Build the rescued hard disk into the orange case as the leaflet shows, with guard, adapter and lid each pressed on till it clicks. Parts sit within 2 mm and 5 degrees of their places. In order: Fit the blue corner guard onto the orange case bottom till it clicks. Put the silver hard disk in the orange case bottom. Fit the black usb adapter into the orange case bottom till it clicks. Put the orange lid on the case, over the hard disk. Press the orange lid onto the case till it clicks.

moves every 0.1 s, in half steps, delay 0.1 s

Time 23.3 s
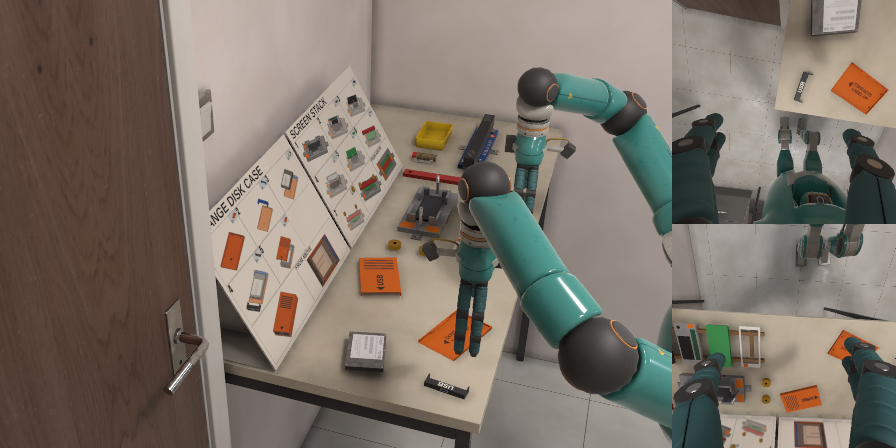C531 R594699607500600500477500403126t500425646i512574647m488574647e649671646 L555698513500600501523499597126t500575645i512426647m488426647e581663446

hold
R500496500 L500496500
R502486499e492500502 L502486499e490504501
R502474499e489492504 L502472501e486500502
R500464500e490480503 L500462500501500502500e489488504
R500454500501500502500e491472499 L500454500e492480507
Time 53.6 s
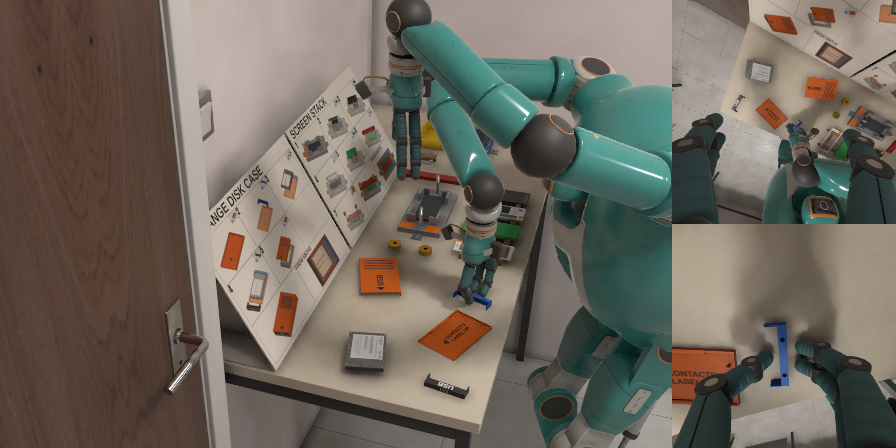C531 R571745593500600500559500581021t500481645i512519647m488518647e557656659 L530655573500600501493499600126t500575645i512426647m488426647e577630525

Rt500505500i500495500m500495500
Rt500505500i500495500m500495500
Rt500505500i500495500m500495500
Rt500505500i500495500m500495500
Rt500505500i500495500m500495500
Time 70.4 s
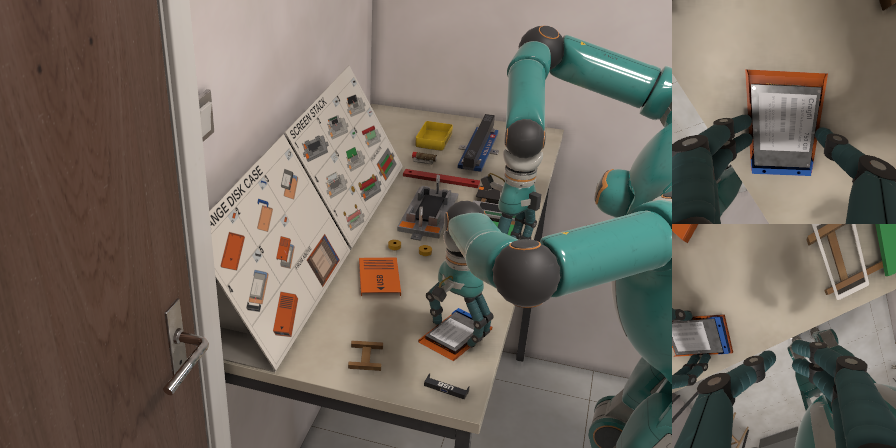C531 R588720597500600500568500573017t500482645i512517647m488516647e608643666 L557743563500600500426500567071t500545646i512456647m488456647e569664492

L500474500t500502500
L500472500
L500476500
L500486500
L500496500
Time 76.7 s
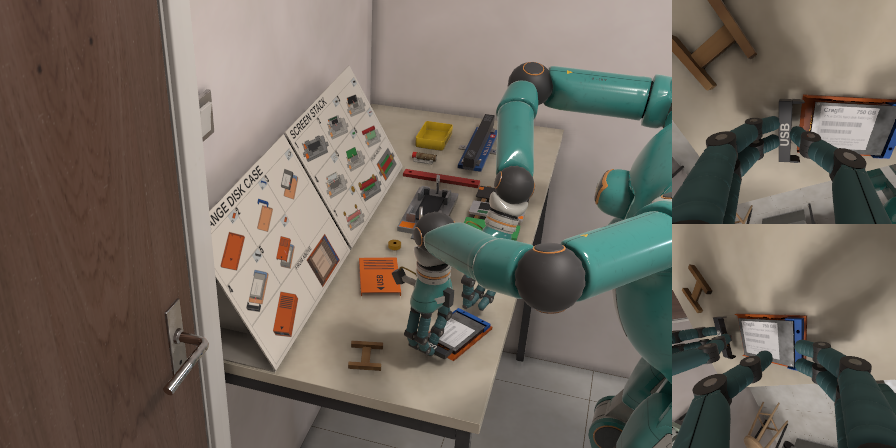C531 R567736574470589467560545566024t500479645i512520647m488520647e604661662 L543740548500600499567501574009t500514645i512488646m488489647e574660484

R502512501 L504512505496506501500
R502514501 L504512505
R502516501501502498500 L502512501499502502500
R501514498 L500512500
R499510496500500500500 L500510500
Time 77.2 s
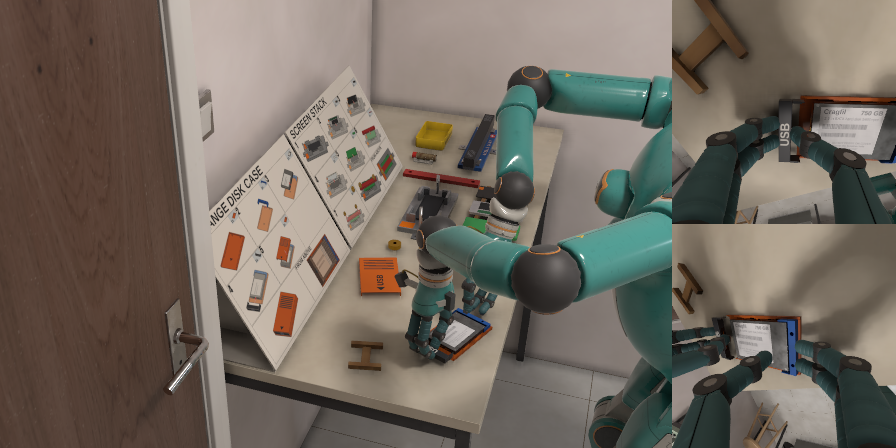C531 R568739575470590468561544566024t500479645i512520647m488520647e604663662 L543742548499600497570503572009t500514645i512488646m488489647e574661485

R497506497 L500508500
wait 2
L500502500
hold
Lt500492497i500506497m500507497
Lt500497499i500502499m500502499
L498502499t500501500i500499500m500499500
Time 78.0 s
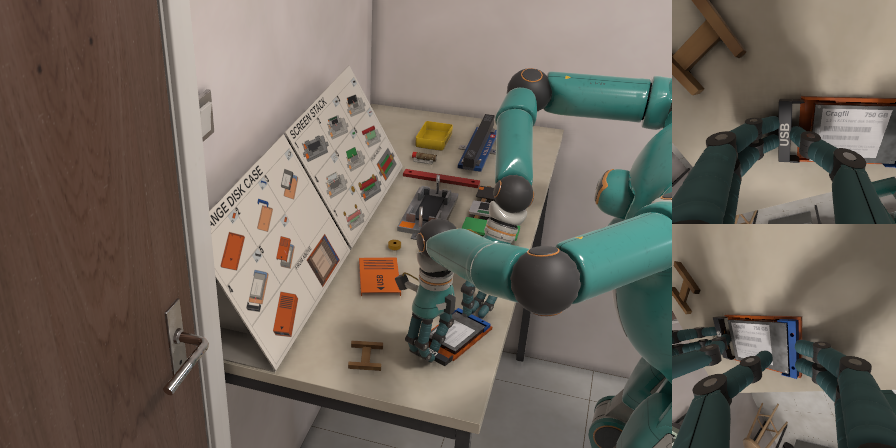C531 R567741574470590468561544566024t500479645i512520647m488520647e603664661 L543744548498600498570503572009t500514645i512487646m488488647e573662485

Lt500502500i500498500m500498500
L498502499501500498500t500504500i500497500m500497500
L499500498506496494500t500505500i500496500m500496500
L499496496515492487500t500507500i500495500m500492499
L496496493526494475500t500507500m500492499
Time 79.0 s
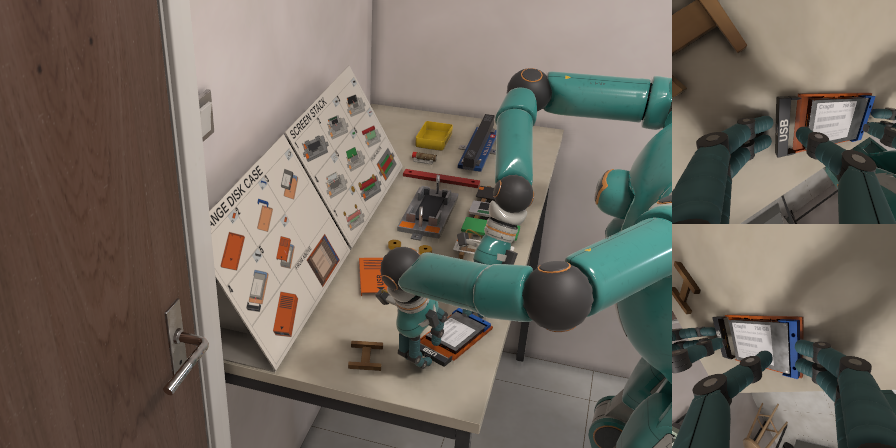C531 R567741574470590468561544566024t500479645i512520647m488520647e603664661 L542742547528591529561459568025t500522645i512480646m488479646e577666480

L515498516
R500500500 L515498516
R498500499 L515498516
R497500497 L517498520
R496500495 L516498518
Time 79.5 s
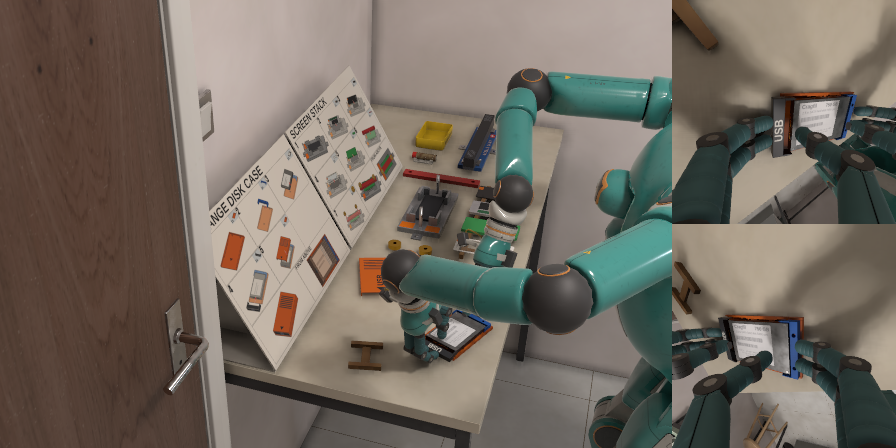C531 R567741574470590468561544566024t500479645i512520647m488520647e603664661 L546742551530590533560456566024t500521645i512480647m488480646e577666480

R494500494 L513500515
R493500490 L513500515m500502500
R490502488 L515502514i500502500m500503500
L518504518i500505499
Ri500495499m500495499 L519504519i500507499m500508499
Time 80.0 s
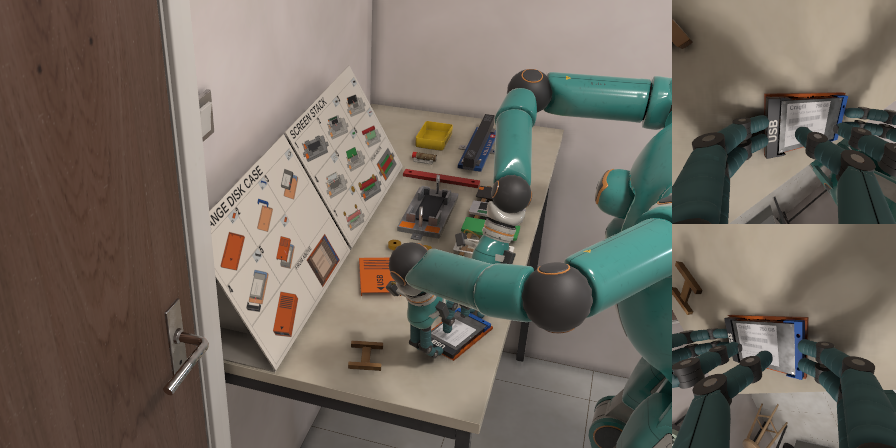C531 R566740573471590468561543566028t500479645i512524647m488524647e603664659 L549741554529590532561457567029t500521645i512475647m488474647e577666480

Ri500493499m500494499 L516506518i500509499m500510499
Rm500493499 Li500512498m500512498
Ri500492499m500492499 Li500514498m500514498
Ri500491499m500491499 Li500515497m500516497
R494504494t500494500i500497499m500497499 L512506511t500507501i500509498m500510498
R499502498t500493500i500498499m500499499 L502504501t500515500i500499498m500500498
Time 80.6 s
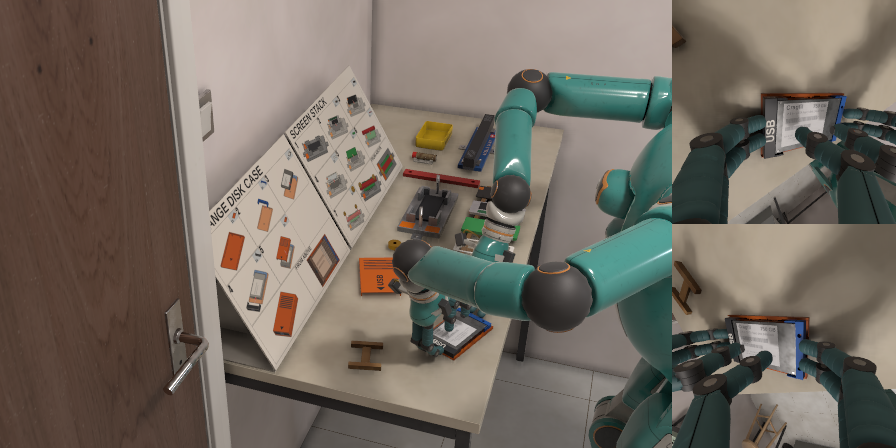C531 R566740573471591469561542567028t500479645i512524647m488524647e603664659 L549741555528591531561458567031t500521645i512473647m488473648e577665480

R503500503i500499499 L491502490t500523500i500488499m500489499
R506496506i500499500m500500499 L485498484t500526499i500475499m500475499
R507490508i500502500m500502500 L484492482t500522500i500472500m500472500e503490497
R506482506i500503500m500503500 L485482492501502502500i500477500m500478500
R507478508i500503500m500503501 L482478510500508506500i500482499m500482499
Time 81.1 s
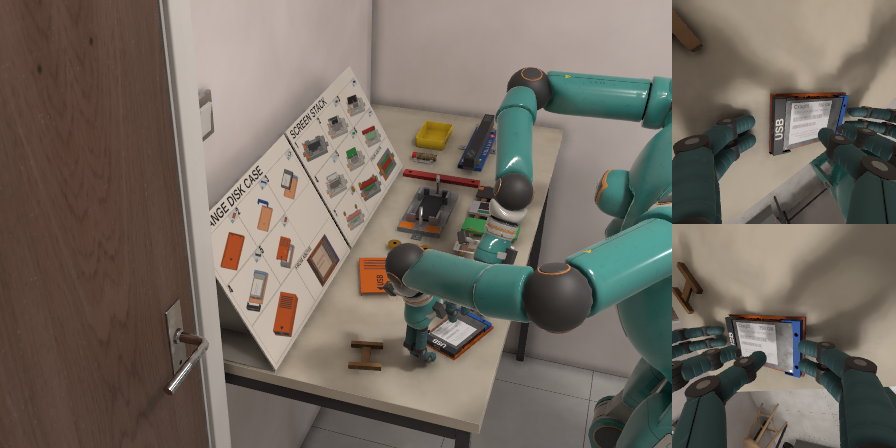C531 R567739574470590468561544566035t500472645i512524646m488524646e604663661 L547740553530590533561456566076t500550646i512457646m488457647e577665480

R513474521505500494500e505468511 L476482545500522513500i500491499m500492499
R524472537512500490500 L472490578498536521500i500499500m500499500
R530470549517500486500 L466496602496546526500i500503501m500503501
R535470554519500481500 L462496614494552529500
R537470558519500481500 L459496617494552529500m500502500
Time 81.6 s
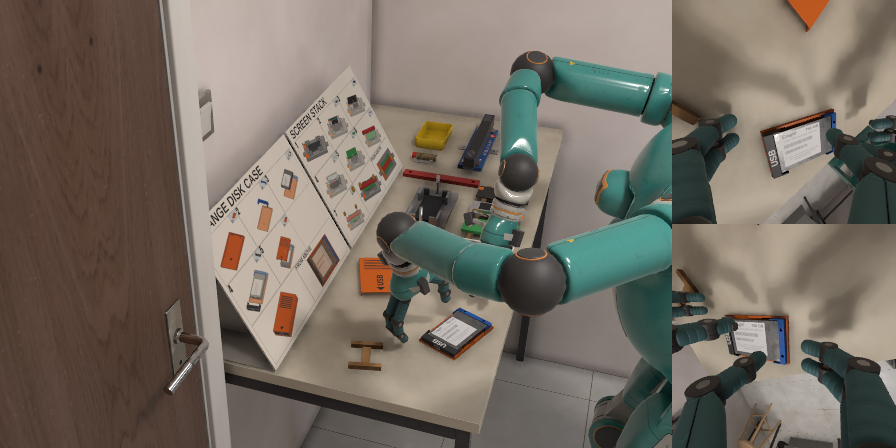C531 R573732582476594474563535569038t500472645i512526646m488527647e605655665 L540736567524594525581467549097t500556646i512442646m488443646e568666493

R538468557519500481500 L460498615493550525500e460500623
R538468557519500481500 L463504610488544522500i500501500
R538470555520500483500 L464506607488538522500
R532474549516500485500 L467510596487528519500
R525478540515500487500 L471512582486520517500
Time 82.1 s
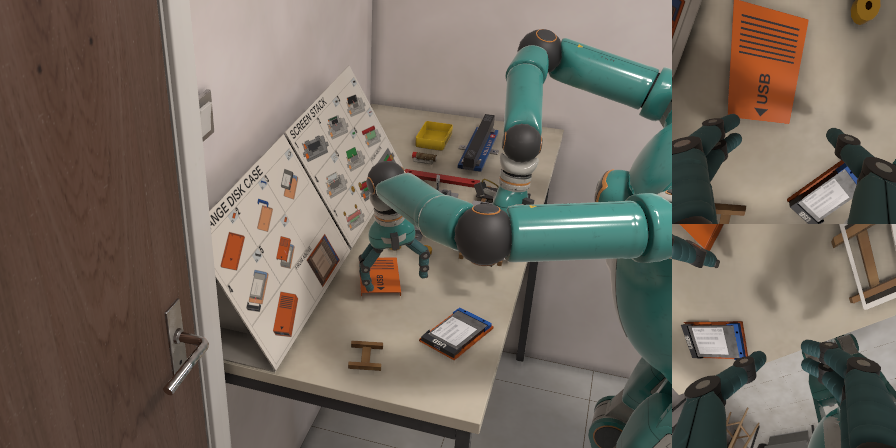C531 R584723598492599492567511573038t500472645i512526646m488527647e609646671 L530736598509599509599490509095t500556646i512444647m488445647e559668527

R517486528512500490500 L479512561491512513500
R512490517506500494500 L486510538494506508500
L493506517
R502498501
R500500500
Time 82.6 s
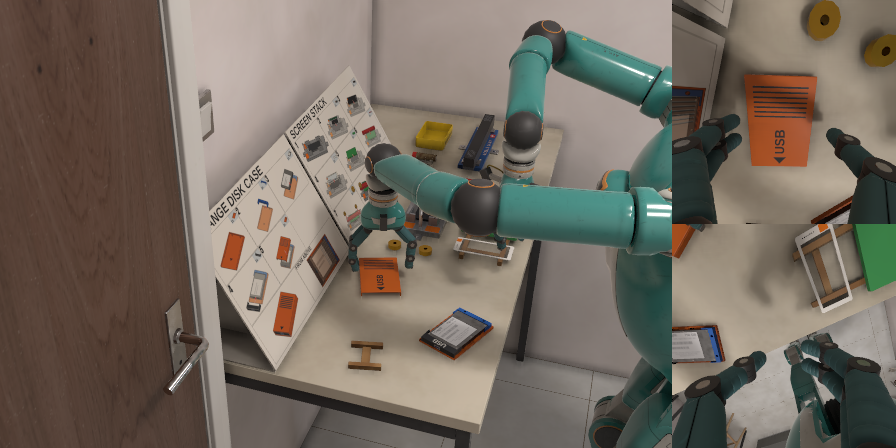C531 R588719605500600500568500573038t500472645i512526646m488527647e611642673 L525739612501600500600499499095t500556646i512444647m488445647e561669548

hold
hold
hold
L496508495499498502500
L493516492499496502500
L496524493500496500500
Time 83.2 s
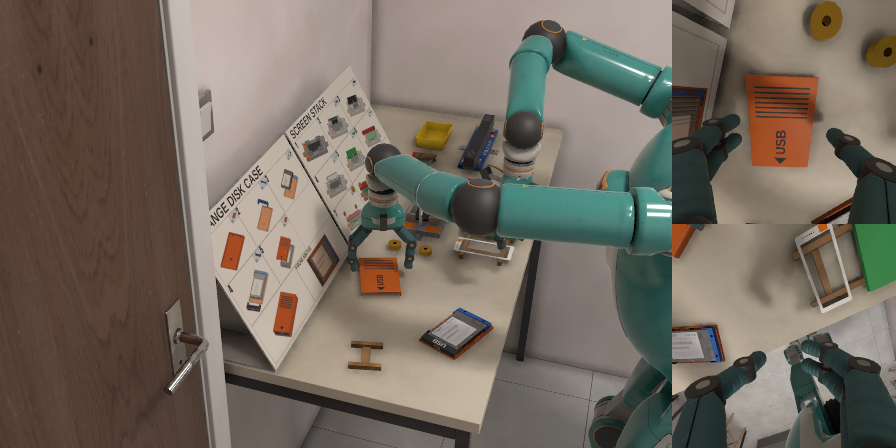C531 R588719605500600500568500573038t500472645i512526646m488527647e611642673 L525739612500600500600500499095t500556646i512444647m488445647e561669548

L499526498
L500520500
L500512500
L500506500
L500504500
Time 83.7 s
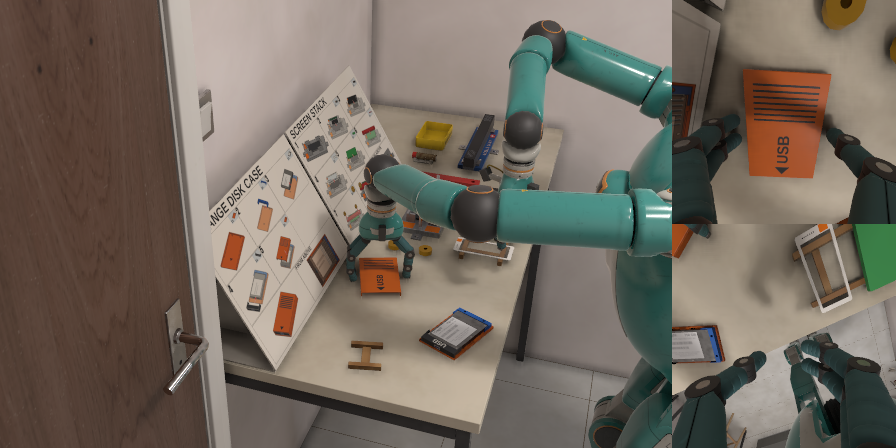C531 R588719605500600500568500573038t500472645i512526646m488527647e611642673 L524744611500600500600500501095t500556646i512444647m488445647e561672548

hold
hold
Lt500492500i500508500m500508500
Lt500489500i500512500m500512500
Lt500489500i500512500m500512500
Lt500492500i500505500m500505500
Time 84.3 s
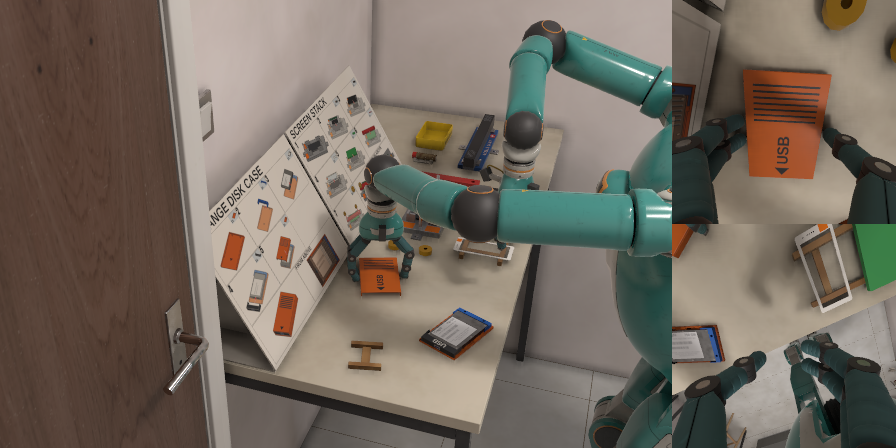C531 R588720605500600500568500573038t500472645i512526646m488527647e611642673 L524744611500600500600500501082t500551646i512451646m488452646e561672548

Lt500505500i500505500m500500501
Lt500502500i500503500m500503500
Lt500497500i500506500m500506500
Lt500491500i500507500m500509500
L502502499t500489500i500510500m500511500
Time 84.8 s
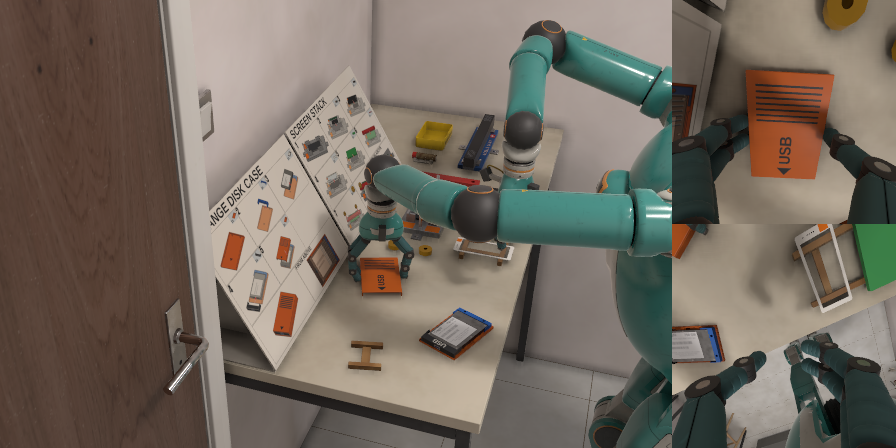C531 R588720605500600500568500573038t500472645i512526646m488527647e611642673 L524744611499600500600501501079t500551646i512454646m488454646e561672548

L502498499t500489500i500511500m500511500
L505488494
R500500500 L506470486
L517460466500508500500
L534462435499518498500
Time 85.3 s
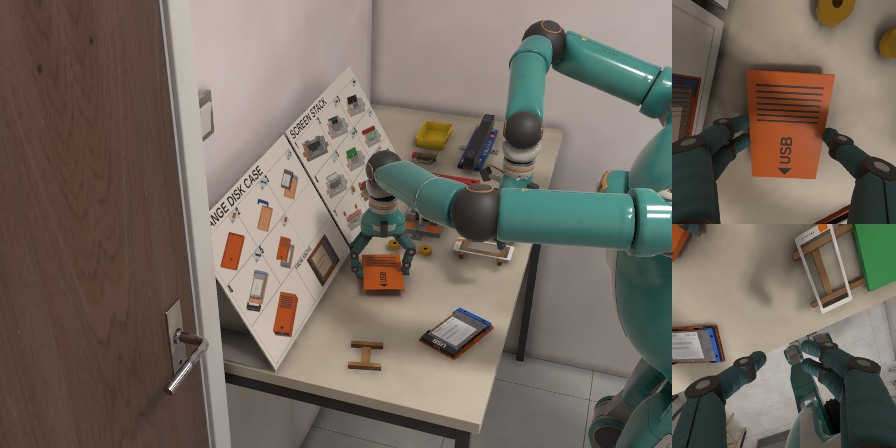C531 R588719605500600500568500573038t500472645i512526646m488527647e611642673 L525740609499600500600501501077t500551646i512456647m488456647e560670545

L548472410499534498500
L554482398499556498500
L556494395499570498500
L556502395501572498500
L553508400501560496500
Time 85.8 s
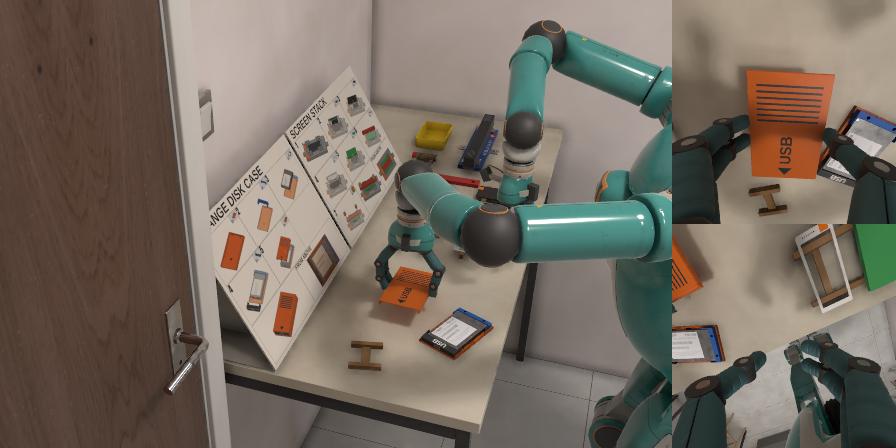C531 R588720605500600500568500573038t500472645i512526646m488527647e611642673 L538735584499600500590501456077t500551646i512456647m488456647e560663517

L546510413499542496500e531484415
L537512430499526498500
L525510453499512498500
L515508474
L505504490
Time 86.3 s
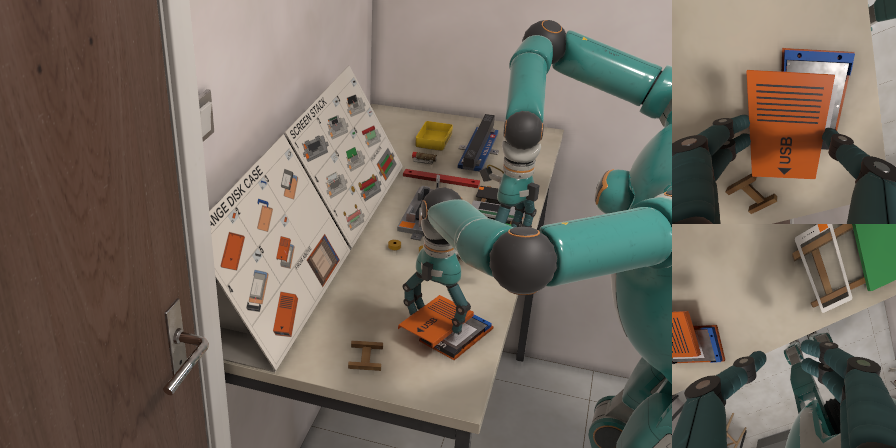C531 R588720605500600500568500573038t500472645i512526646m488527647e611642673 L547737564500600500573500432077t500551646i512456647m488456647e567661495

hold
hold
hold
L511500501
L523500501499500502500
L537502503
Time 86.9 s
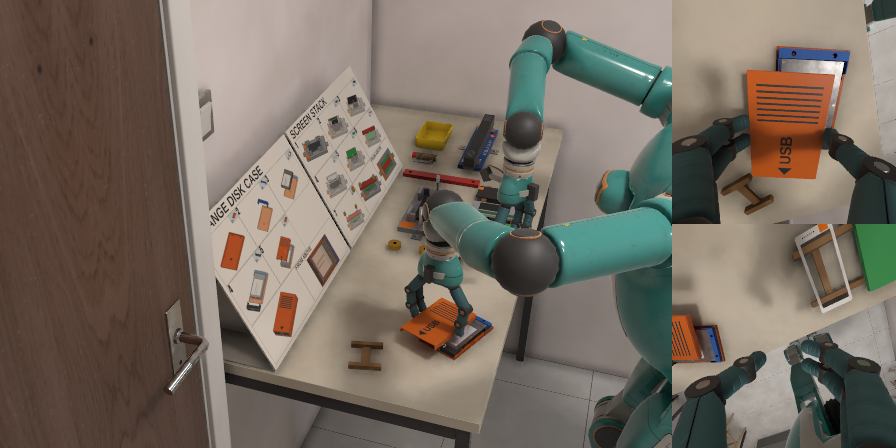C531 R588720605500600500568500573038t500472645i512526646m488527647e611642673 L549738564500600500573500432077t500551646i512456647m488456647e568661494

L543506504
L532512501
L517516501
L507514502
L502512501
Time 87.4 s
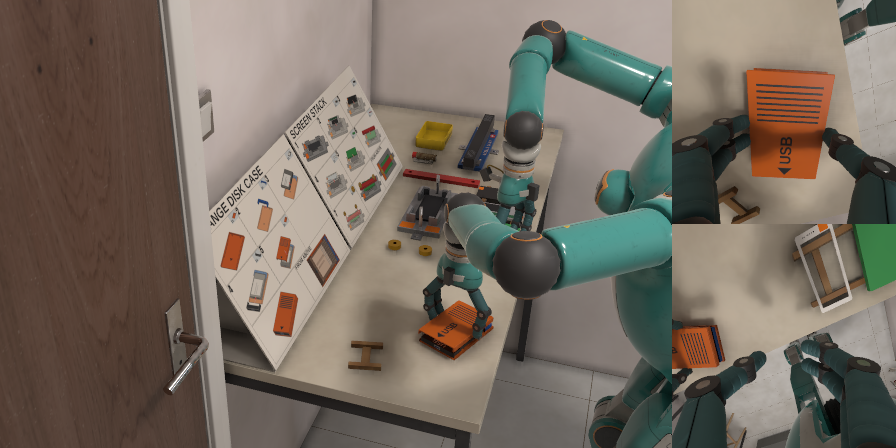C531 R588720605500600500568500573038t500472645i512526646m488527647e611642673 L557740564499600499573500432077t500551646i512456647m488456647e568661493

L500510500
L500510500
hold
hold
hold
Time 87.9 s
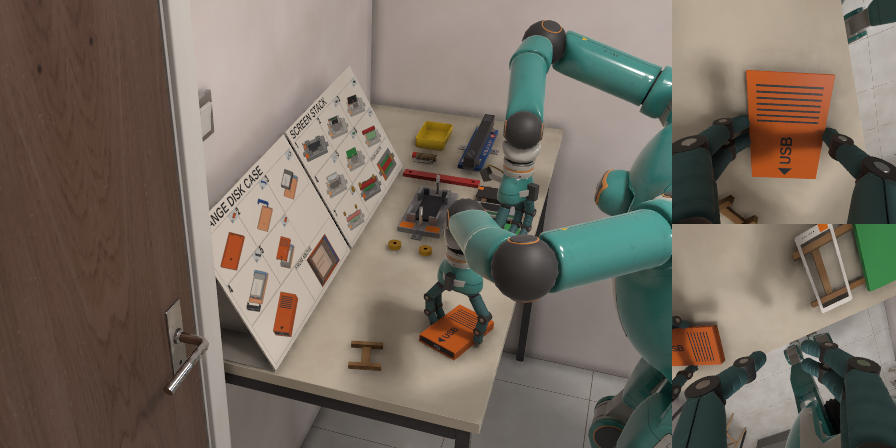C531 R588720605500600500568500573038t500472645i512526646m488527647e611642673 L557742564499600499573501432077t500551646i512456647m488456647e568663494

L500502500t500494500i500505500m500505500
Lt500499500i500500501m500500501
Lt500501500i500498500m500498500
Lt500503500i500497500m500497500
L500498500t500504500i500496500m500496500
L500494500t500507500i500491500m500491500
L500484500t500504500i500491500m500491500
L500478500
L501480498
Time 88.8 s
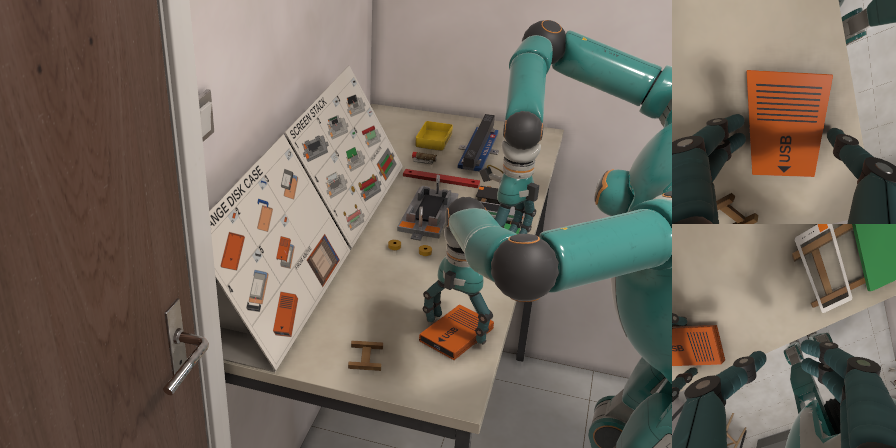C531 R588720605500600500568500573038t500472645i512526646m488527647e611642673 L557741564499600499573500432093t500558646i512447647m488447647e568662493

L503486497501500498500
L501494498
hold
hold
hold
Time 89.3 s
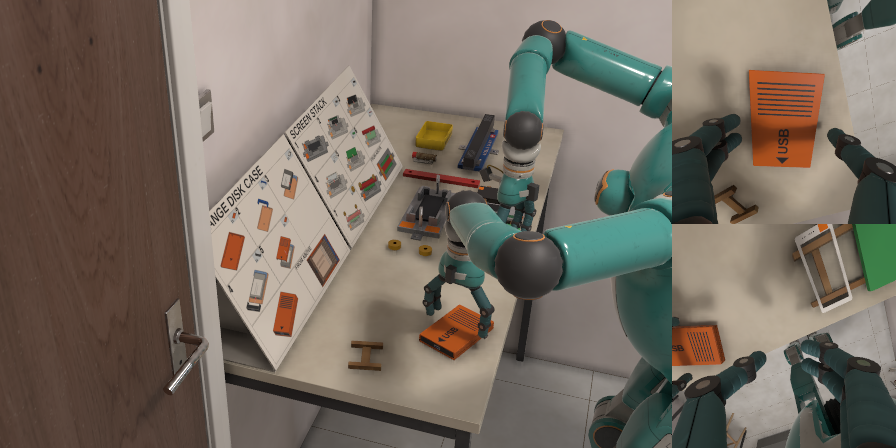C531 R588720605500600500568500573038t500472645i512526646m488527647e611642673 L558738564500600500573500432096t500558646i512445647m488445647e569661492

Lt500490500i500507500m500507500
L500502500t500486500i500511500m500511500
L500504500i500511500m500511500
Li500511500m500511500
L500502500t500497500i500512500m500511500
L500502500t500497500i500511500m500511500
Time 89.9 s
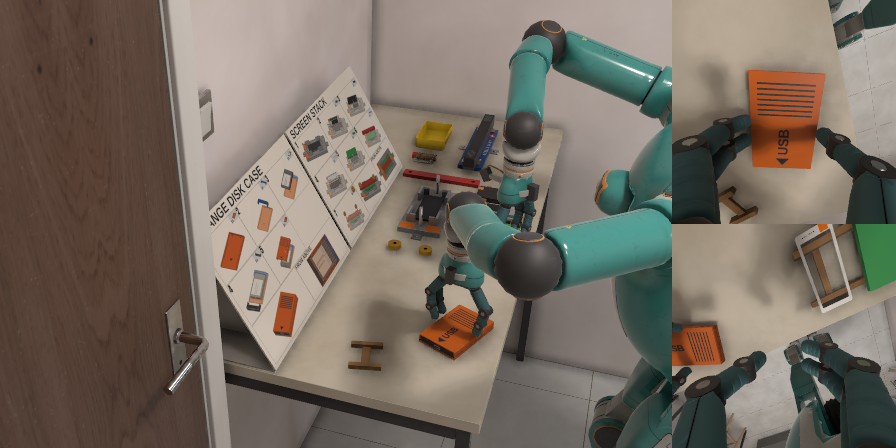C531 R588720605500600500568500573038t500472645i512526646m488527647e611642673 L557739564500600500573500432069t500544646i512458647m488458647e569661492

L500504500t500494500i500505500m500505500
Li500504500m500504500
L500502500i500503499m500503499
L500504500t500497500i500502500m500502500
L500512500i500502500m500502500
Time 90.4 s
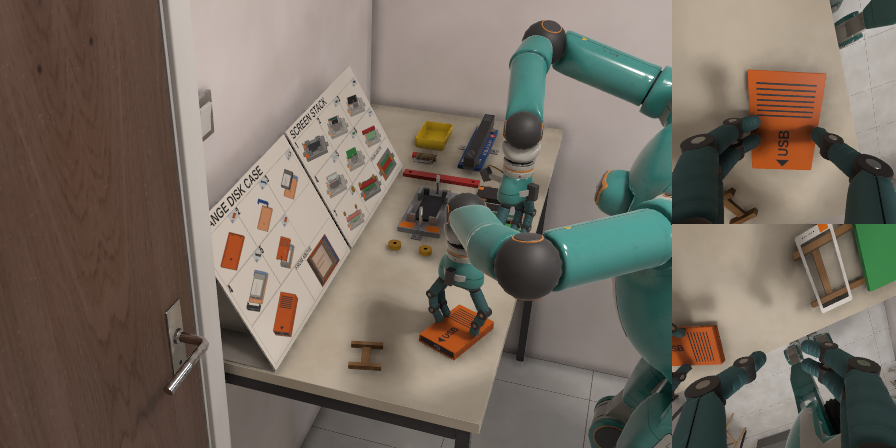C531 R588720605500600500568500573038t500472645i512526646m488527647e611642673 L557739564500600500573500432055t500539646i512466647m488466647e569661492

L500518500t500494499i500504499m500505499
L502524499t500499500i500499500m500500501
L503530497m500499501
L503530497t500494499i500502500m500502500
Lt500490499i500505500m500505500
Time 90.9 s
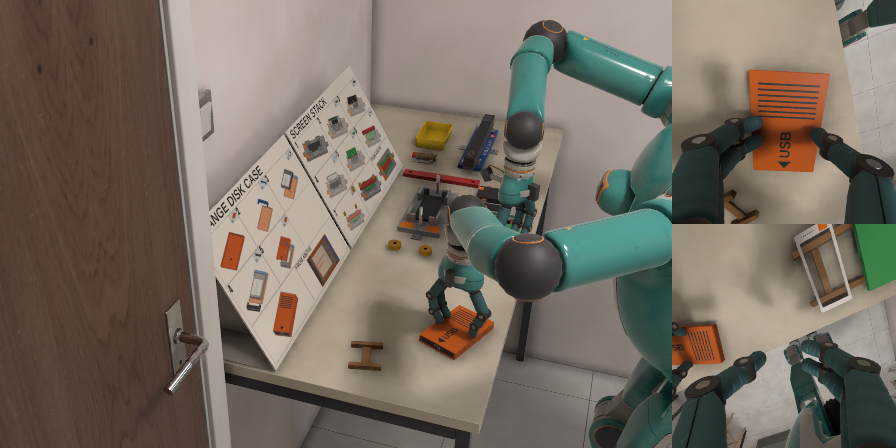C531 R589720605500600500568500573038t500472645i512526646m488527647e611642673 L557740564499600500573501432052t500538645i512469646m488469646e569662493

Lt500488499i500506500m500506500
hold
L505522494
L513498488t500494500i500500501m500500501
L519466481t500506501i500490501m500490501e514472479
L517434486t500518501i500482501m500483501e517456480
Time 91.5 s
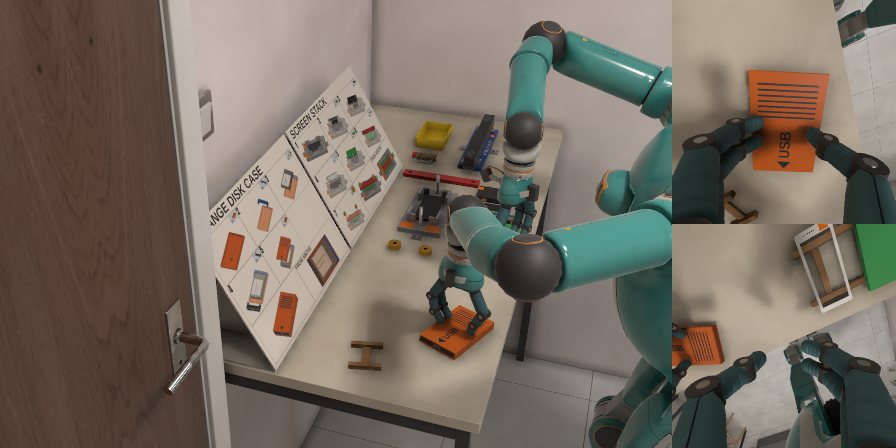C531 R589720605500600500568500573038t500472645i512526646m488527647e611643673 L558740564500600500573500432043t500531645i512471646m488470646e569662492

L515416493i500483500m500484500
L518416497t500510500
L518418497
L516436497
L512458498
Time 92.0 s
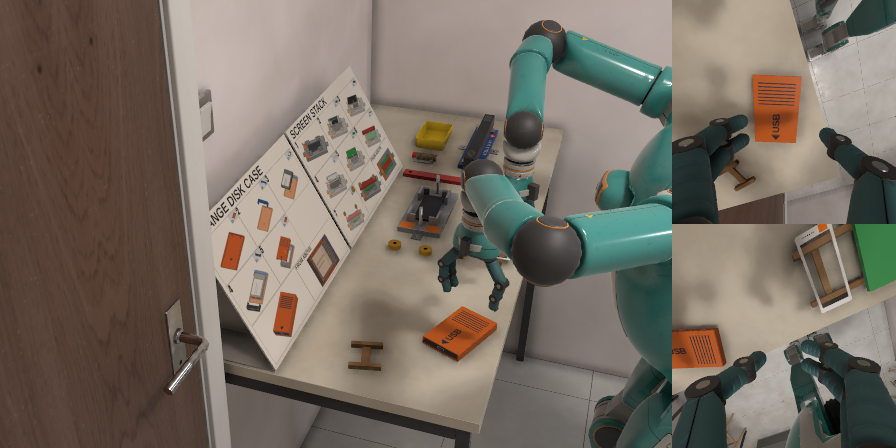C531 R588719605500600500568500573038t500472645i512526646m488527647e611642673 L563721561499600500573501432078t500548646i512453647m488453647e573651487

L506480500
hold
hold
hold
hold
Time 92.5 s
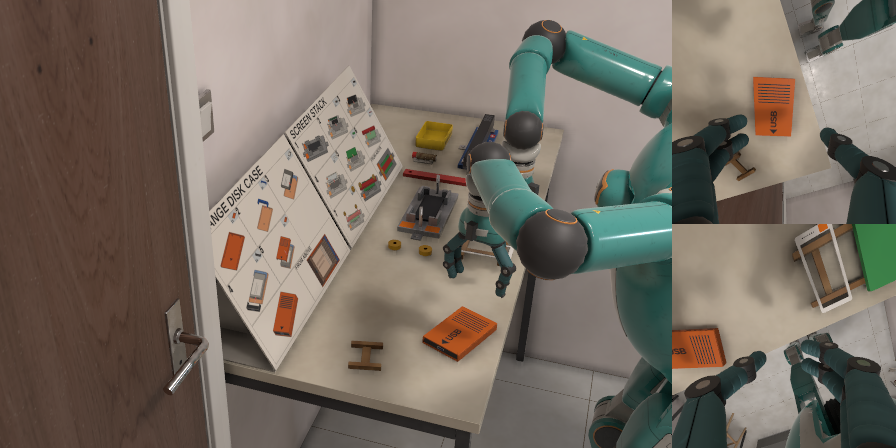C531 R588719605500600500568500573038t500472645i512526646m488527647e611642673 L565713561500600500573500432080t500549646i512452646m488453646e574649487

hold
L500502500
hold
L500502500
hold
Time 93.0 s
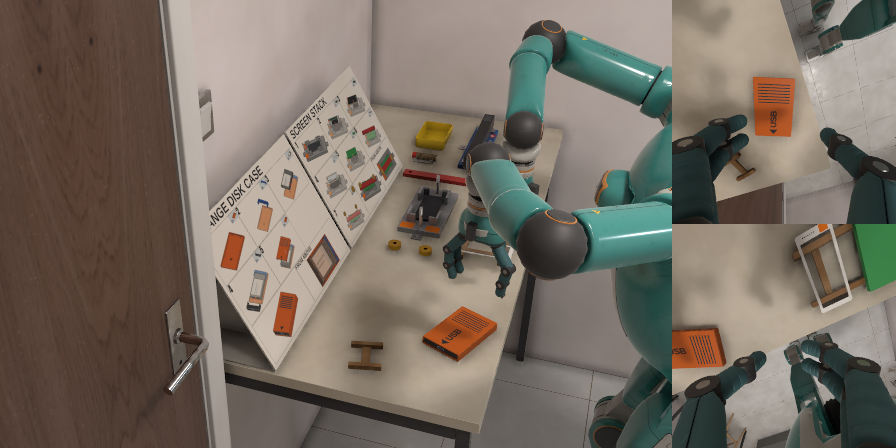C531 R588719605500600500568500573038t500472645i512526646m488527647e611642673 L565713561500600500573500432080t500549646i512452646m488453646e574649487

hold
hold
hold
hold
hold
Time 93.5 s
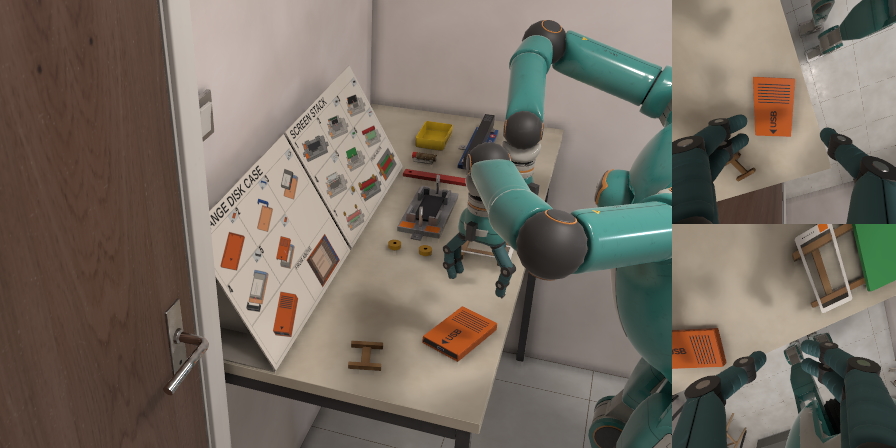C531 R588719605500600500568500573038t500472645i512526646m488527647e611642673 L565713561500600500573500432080t500549646i512452646m488453646e574649487

done
